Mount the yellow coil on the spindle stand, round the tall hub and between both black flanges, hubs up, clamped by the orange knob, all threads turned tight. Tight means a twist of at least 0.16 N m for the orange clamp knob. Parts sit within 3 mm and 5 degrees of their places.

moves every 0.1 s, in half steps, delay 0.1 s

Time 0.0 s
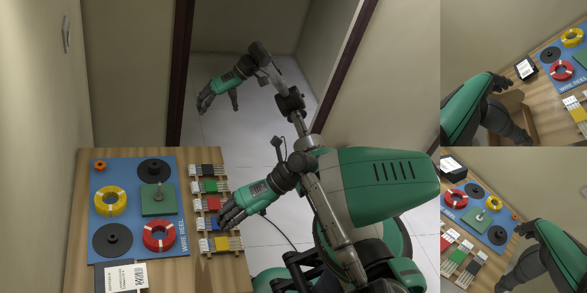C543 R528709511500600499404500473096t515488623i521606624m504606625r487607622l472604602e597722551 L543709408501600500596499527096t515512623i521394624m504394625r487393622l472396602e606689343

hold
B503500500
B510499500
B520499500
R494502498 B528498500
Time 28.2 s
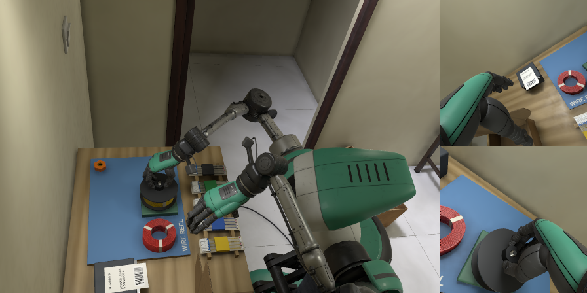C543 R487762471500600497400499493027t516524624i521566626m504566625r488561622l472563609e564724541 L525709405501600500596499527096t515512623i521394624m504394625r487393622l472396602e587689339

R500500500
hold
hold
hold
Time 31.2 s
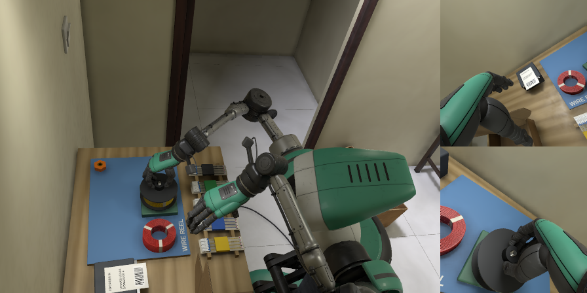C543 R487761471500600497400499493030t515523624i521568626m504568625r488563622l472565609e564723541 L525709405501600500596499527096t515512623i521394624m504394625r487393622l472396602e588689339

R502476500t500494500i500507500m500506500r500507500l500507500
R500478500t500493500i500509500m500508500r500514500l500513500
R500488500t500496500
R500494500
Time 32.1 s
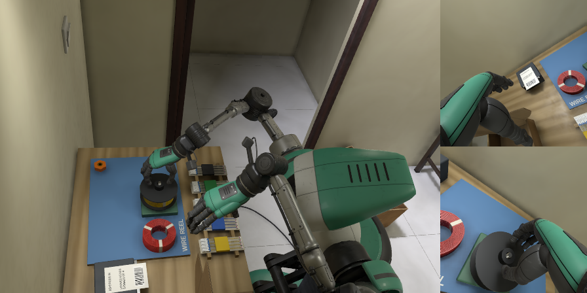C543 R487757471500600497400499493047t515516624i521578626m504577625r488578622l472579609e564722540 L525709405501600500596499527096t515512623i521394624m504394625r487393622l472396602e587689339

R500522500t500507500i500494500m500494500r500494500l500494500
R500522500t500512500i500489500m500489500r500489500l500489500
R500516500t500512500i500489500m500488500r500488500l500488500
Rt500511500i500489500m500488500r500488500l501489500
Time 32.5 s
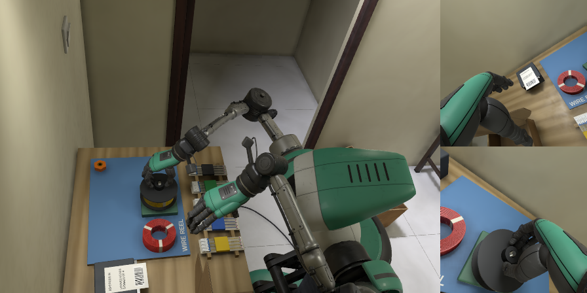C543 R487761471500600497400499493035t515522624i521572625m504571626r488572622l472573609e564723541 L525709405501600500596499527096t515512623i521394624m504394625r487393622l472396602e587689339

Rt500500499i500501500m500501500r500496500l501497500
Rt500502499m500502499
Ri499502499
Rt500506499i499496499m500496499r500496500l500497500
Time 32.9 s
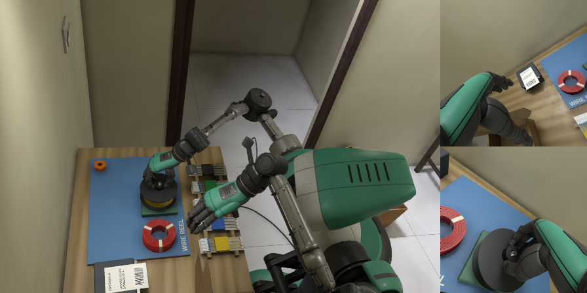C543 R487761471500600497400499493028t515525624i521568625m504568626r488564622l473566609e564723541 L525709405501600500596499527096t515512623i521394624m504394625r487393622l472396602e588689339

Rt500506499
Ri500496500l500497500
hold
hold
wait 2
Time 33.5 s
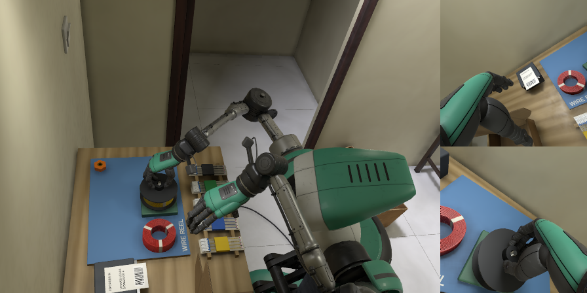C543 R487761471500600497400499493026t515525624i521567625m504566626r488560622l473562609e564723541 L525709405501600500596499527096t515512623i521394624m504394625r487393622l472396602e587689339

R502498500
hold
hold
R500500500
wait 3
Rt500504500i500498500m500498500
Rt500501500i500499500m500499500
Rt500499500i500501500m500501500r500501500l500501500
R500498500r500502500l500502500
R500490500t500498500i500502500m500502500r500503500l500503500
R502482500t500498500i500503500m500503500r500503500l500503500
R502476500t500495500i500506500m500507500r500507500l500507500e498500498
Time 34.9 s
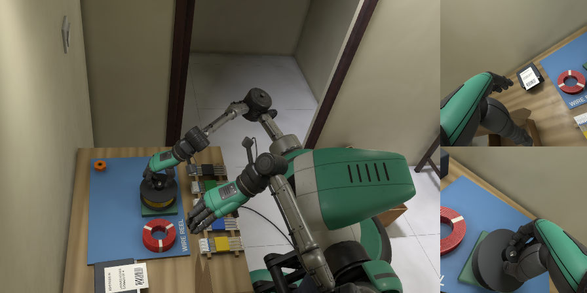C543 R487760471500600497400499493030t515523625i521569626m504568626r488562622l473565609e564723541 L525709405501600500596499527096t515512623i521394624m504394625r487393622l472396602e587689339

R502478500t500493500i500508500m500509500r500514500l500513500
R500488500r500514500l500513500
hold
hold
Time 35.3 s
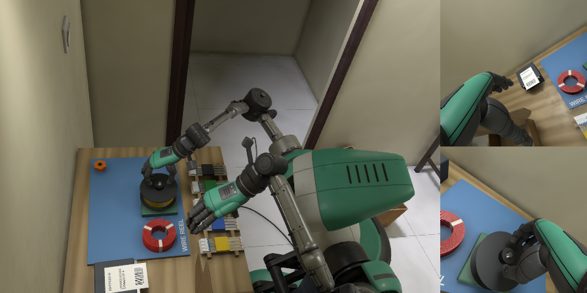C543 R487757471499600497400499493045t515517625i521577626m504577626r488576622l472578609e564723540 L525709405501600500596499527096t515512623i521394624m504394625r487393622l472396602e587689339

hold
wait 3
Rt500497501i500504501m500501500r500498499
Rt500489501i501514501m501509500r500485494l501493499
R500498500t500479500i502521500m502519501r501467476l504474492
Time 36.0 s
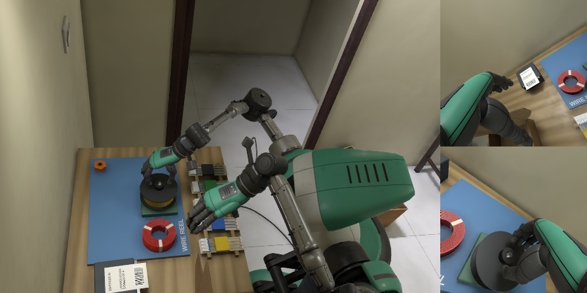C543 R487757471500600497400499493048t515515625i521578626m504578626r488578622l472580609e564723540 L525709405501600500596499527096t515512623i521394624m504394625r487393622l472396602e587689339

Rt500477498i502520499m502524500r502466458l507460471
Rt500484497i501513498m502519499r499480456l505469457
Ri501507498r501496472l501489464
Rr500500489l500501483
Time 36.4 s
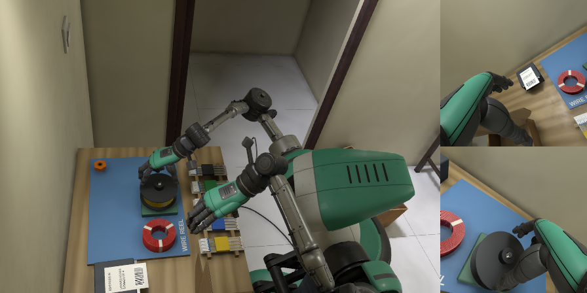C543 R487757471500600497400499493096t515491624i523603625m506603626r489539578l479538580e564722540 L525709405501600500596499527096t515512623i521394624m504394625r487393622l472396602e587689339

Rr501501496l501500495
Rl501500498
hold
Rl500500498
R500492500t500511501i500494501m500494499l500500498
R500478502t500516501i500489501m500489499
